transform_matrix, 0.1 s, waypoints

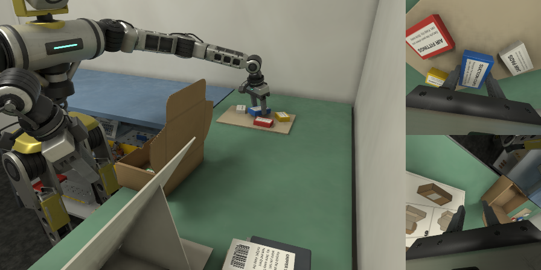R 436 -213 174, 10 44 -89, -81 55 18, 40. L 465 640 37, 12 21 -97, -86 51 0, 54. Base. Camera 916 -540 511, -48 76 -44, 85 53 0
right matrix: -0.574 -0.813 0.102 0.436 -0.707 0.554 0.440 -0.213 -0.414 0.181 -0.892 0.174; gripper: 0.040
left matrix: -0.497 -0.860 0.121 0.465 -0.833 0.511 0.210 0.640 -0.243 0.004 -0.970 0.037; gripper: 0.054
base: 0.000 0.000 0.000

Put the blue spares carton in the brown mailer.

right matrix: -0.573 -0.813 0.102 0.435 -0.707 0.554 0.440 -0.212 -0.415 0.180 -0.892 0.174
left matrix: -0.501 -0.857 0.120 0.456 -0.831 0.515 0.211 0.619 -0.243 0.006 -0.970 0.074; gripper: 0.047
